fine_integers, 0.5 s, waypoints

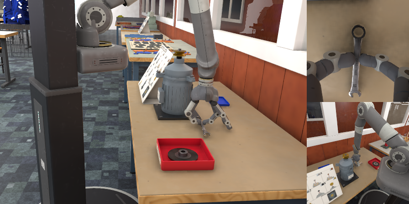R 461 -196 17, 0 0 -100, 84 -54 0, 5, tips 0 -17 158, 30 109 169, 0 12 160, -30 110 168. Base. Camera -400 -1036 488, 55 78 -31, 82 -57 4
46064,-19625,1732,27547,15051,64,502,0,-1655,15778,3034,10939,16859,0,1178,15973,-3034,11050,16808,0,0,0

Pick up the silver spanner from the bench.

46787,-19460,11039,27580,15073,13,0,0,-1153,15575,3034,9824,17498,0,371,15579,-3034,9862,17418,9,-1,1
